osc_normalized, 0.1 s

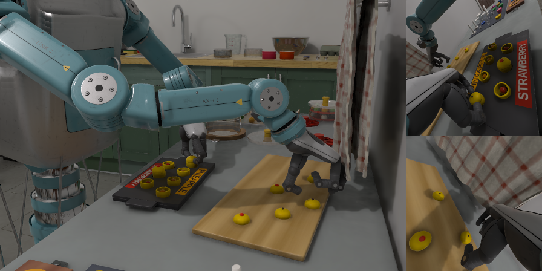R 696 -73 37, 0 0 -100, 94 34 0, 33, tips 15 14 109, 15 80 110, 6 43 74. L 390 57 22, 0 0 -100, -77 64 0, 14, tips 17 -25 106, 18 -64 108, 7 -43 71. Base. Camera 724 -769 346, -33 90 -27, 94 35 -1

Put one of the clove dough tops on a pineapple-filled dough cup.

[0.000, 0.000, 0.000, 0.000, 0.000, 0.000, 0.32, 0.000, 0.000, 0.000, 0.000, 0.000, 0.000, 0.000, 0.000, 0.000, 0.000, 0.000, 0.000, 0.000, 0.000, 0.000, 0.74, 0.000, 0.000, 0.000, 0.000, 0.000, 0.000, 0.000, 0.000, 0.000, 0.000, 0.000, 0.000]
